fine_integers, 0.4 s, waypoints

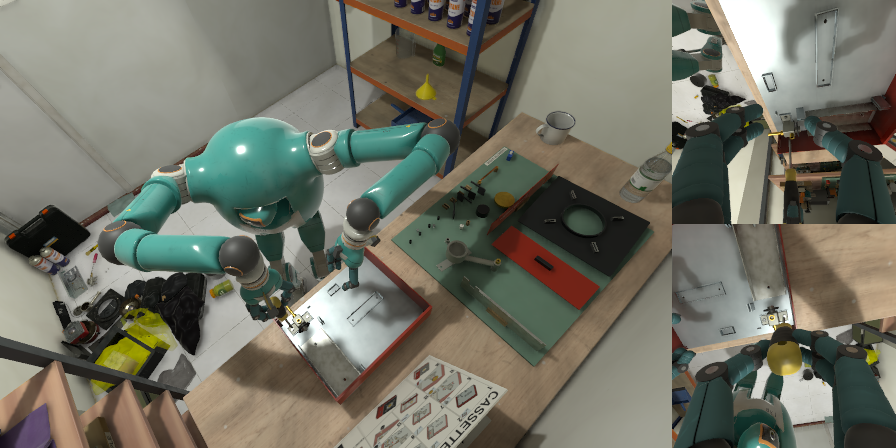R 499 31 206, 6 0 -100, 38 -92 2, 22, tips 0 -21 145, 12 17 145, -12 19 146. L 428 192 142, 11 -35 -93, 96 27 1, 46, tips 0 32 145, 12 -31 147, -12 -31 146. Base. Camera 820 223 972, -56 -1 -83, 17 98 -13
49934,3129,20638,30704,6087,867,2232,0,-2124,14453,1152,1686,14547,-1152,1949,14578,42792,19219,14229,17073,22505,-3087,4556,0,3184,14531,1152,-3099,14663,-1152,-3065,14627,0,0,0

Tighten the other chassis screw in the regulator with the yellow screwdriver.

49797,3127,20692,25485,18663,811,735,0,1537,12376,1151,-1306,12958,-1151,-901,13235,42789,19220,14236,17073,22505,-3084,4537,0,3158,14525,1152,-3109,14657,-1151,-3042,14620,9,4,0
